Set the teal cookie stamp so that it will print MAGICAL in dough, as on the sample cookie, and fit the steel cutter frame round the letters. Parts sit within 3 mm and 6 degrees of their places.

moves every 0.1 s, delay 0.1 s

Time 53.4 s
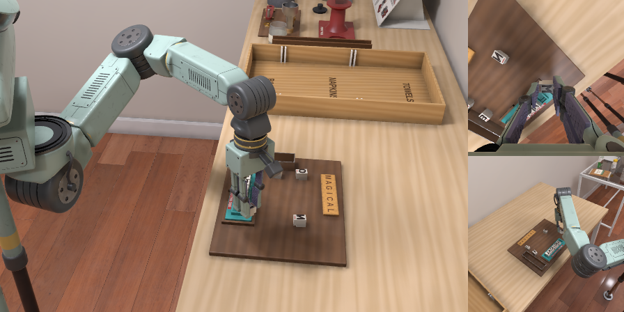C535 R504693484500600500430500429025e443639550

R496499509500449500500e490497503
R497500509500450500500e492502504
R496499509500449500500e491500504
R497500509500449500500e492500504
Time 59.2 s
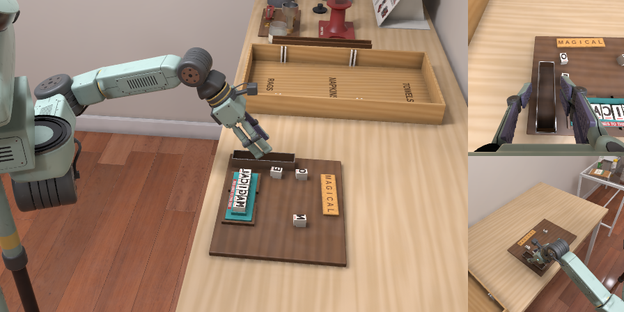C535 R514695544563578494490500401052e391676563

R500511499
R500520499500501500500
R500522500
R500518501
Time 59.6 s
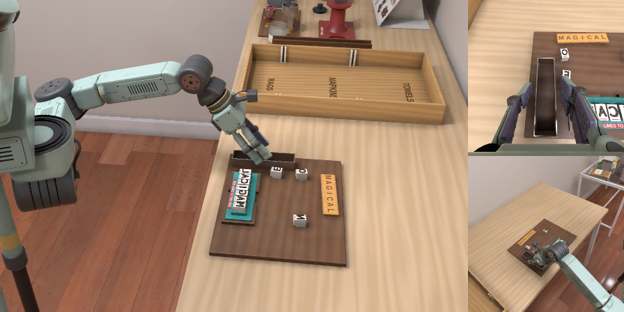C535 R514702544563578493489500401052e390680562

R500510500
hold
hold
R499500500500500501479
hold
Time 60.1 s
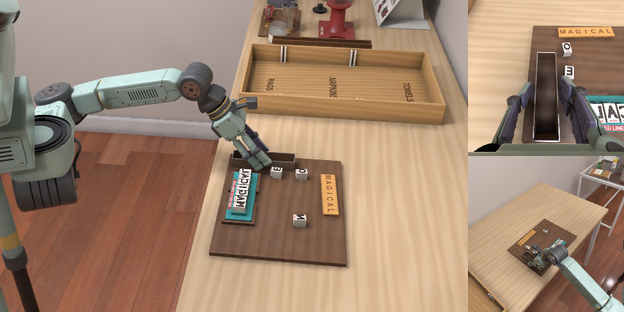C535 R514705544563578493489500401052e389681562

R500500500500500500500
hold
hold
hold
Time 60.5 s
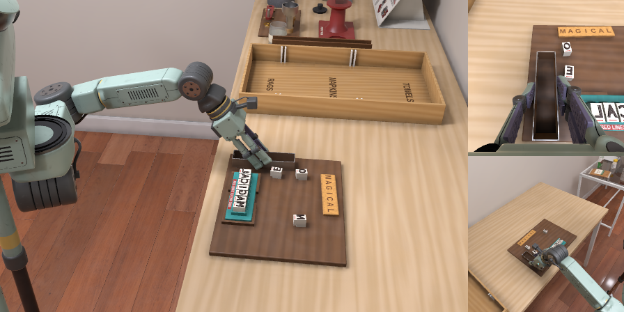C535 R514705544562578493489500401039e389681562

R500498500
R500485500
R500471499500499500500
R499470495500494500500
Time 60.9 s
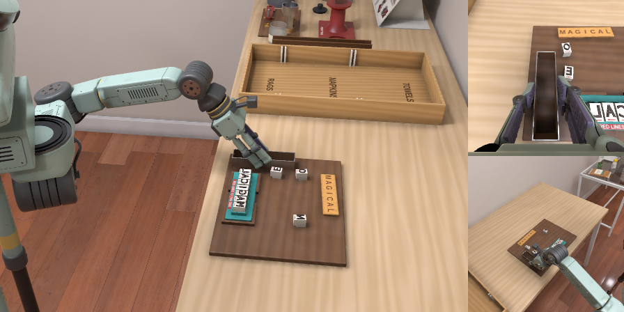C535 R514702544562578493489500401039e390680562

R497478490500487500500
R495487483500479500500e504479502
R493493479500473500500
R493496476500470499500
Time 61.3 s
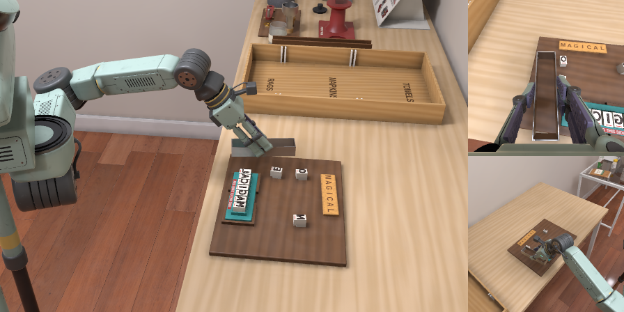C535 R512693540562578504506500400039e391671563

R493498476500469500500
R493498476500469500500
R492499477499469500500
R492500476499469500500
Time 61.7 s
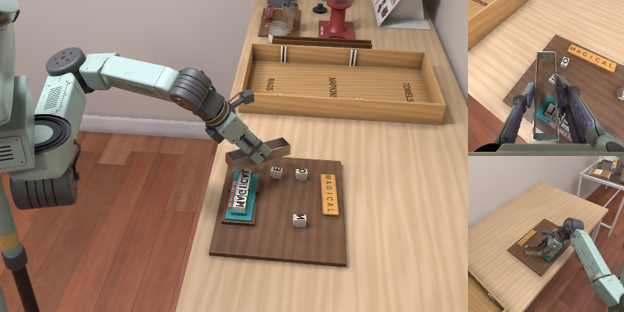C535 R509691529553578534553501415039e408654563

R492501476500469500500
R492501476500469500500e556464480
R491502476500469500500e551460474
R491502475499469500500e550469472
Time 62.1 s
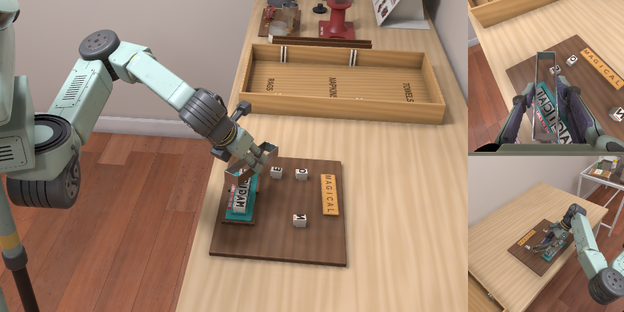C535 R506692520537577551581500441039e425644558

R492503476499470500500
R493505481500475500500
R495506486500482500500e525490482
R497505492500490500500e511487488
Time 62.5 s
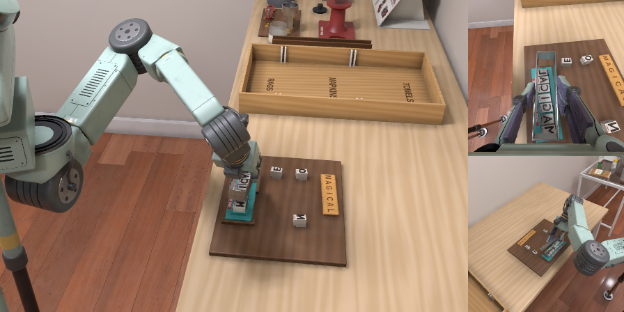C535 R502694510511577563598500482039e447634546

R499505497e502490494
R500508500499500500500e500497498
R500511500
R500508500
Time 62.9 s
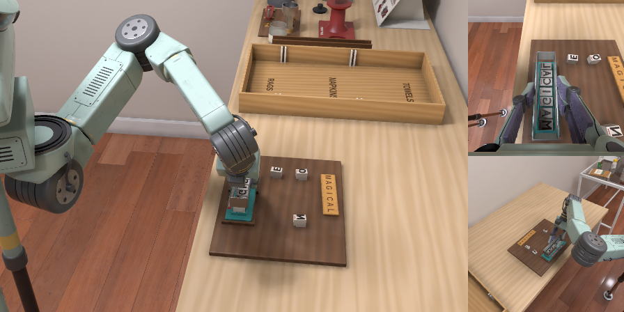C535 R502696509508577563599500488039e448632544

hold
hold
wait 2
R500501499
R500503499500499500500
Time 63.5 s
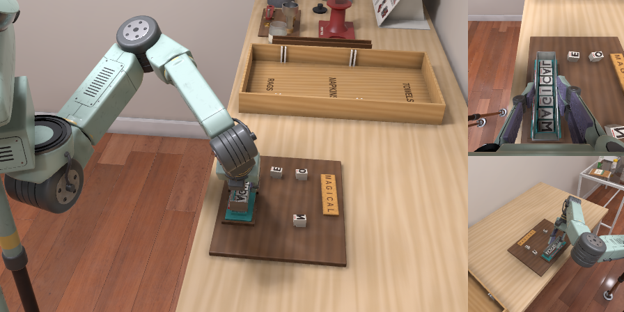C535 R502698509508578563599500487039e448632544

R500505499
R500505499
R500505500
R500506500
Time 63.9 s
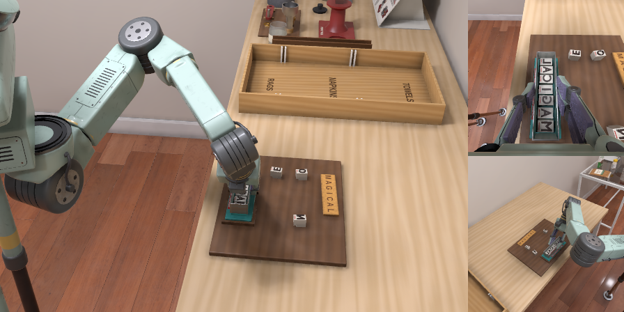C535 R502700508507578563599500488039e449633544

R500505500
hold
R500500500
hold
hold
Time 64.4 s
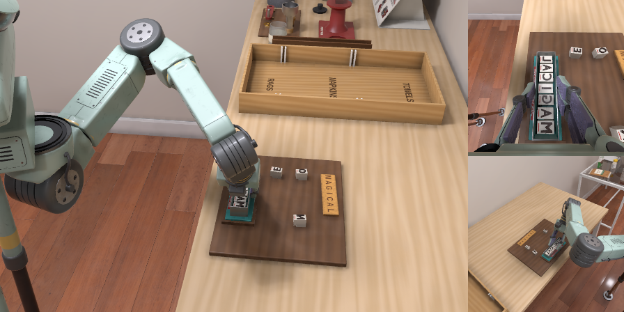C535 R502702508507578562599500488039e449634544

R500500500500500500521
hold
hold
hold
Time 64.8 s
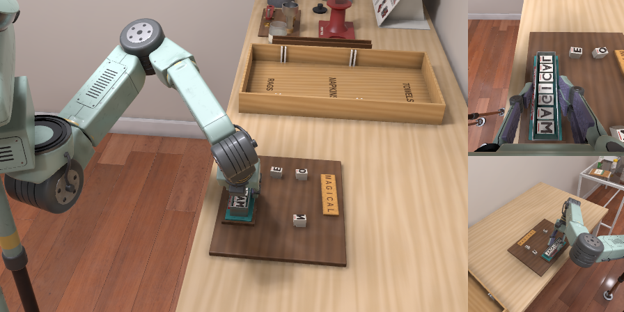C535 R502702508507578562599500488054e449634544

hold
hold
R500496500
R500486498
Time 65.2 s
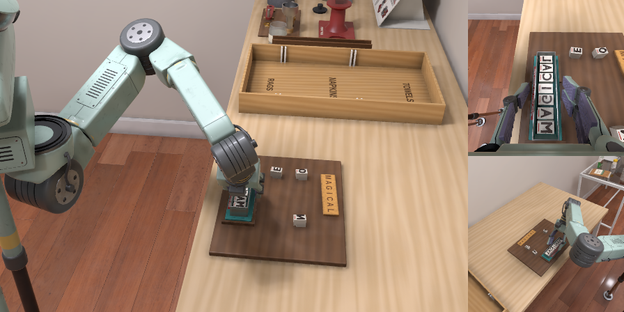C535 R502701508507578562599500488060e449634544

R500473497
R500460495
R499453495
R499451495
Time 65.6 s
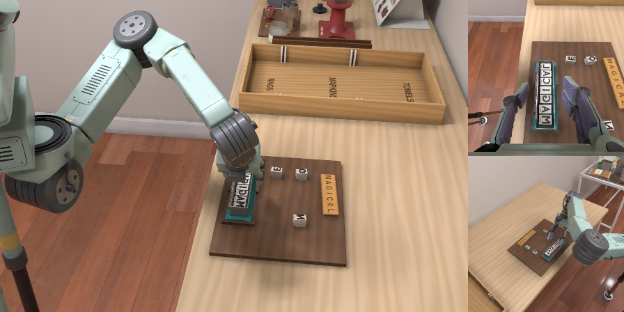C535 R502689507508578562599500488060e447629543

R499460496
R500477497
hold
hold
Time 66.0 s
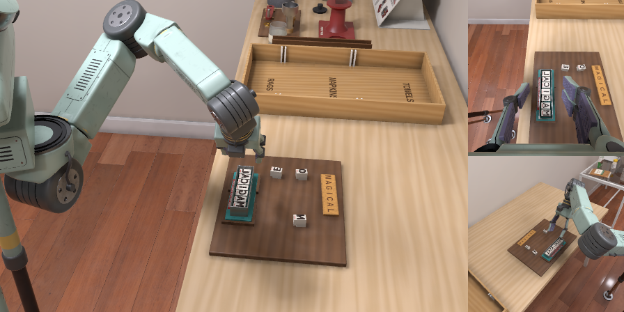C535 R501675505507578562599500488060e444622540

hold
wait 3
R501501500
hold
hold
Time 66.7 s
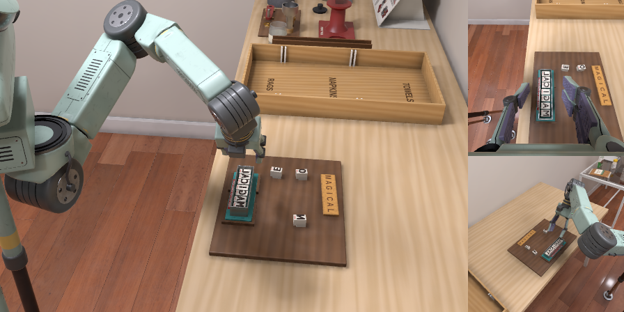C535 R502676505507578563599500488060e444622540

hold
hold
hold
hold
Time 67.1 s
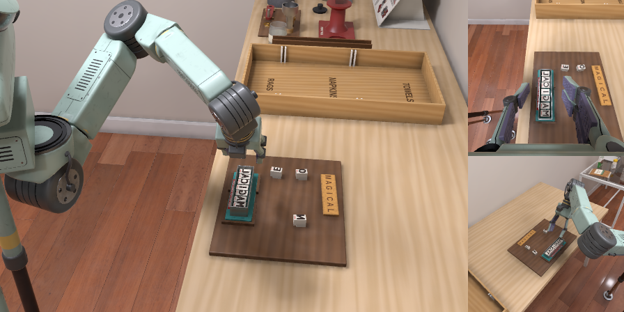C535 R502676505507578562599500488060e444622540

hold
hold
hold
hold
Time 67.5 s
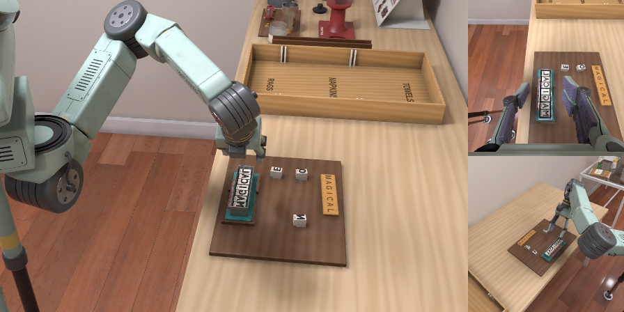C535 R502676505507578562599500488060e444622540

done
